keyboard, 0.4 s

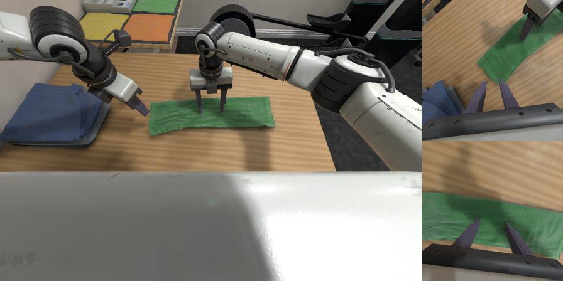R 0 489 392, 0 100 0, 100 0 7, 71. L -229 396 317, 2 97 24, 87 11 -49, 37. Base. Head 0 63. Camera 1323, 0 89 45, 100 0 0

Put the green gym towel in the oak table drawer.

R> f15
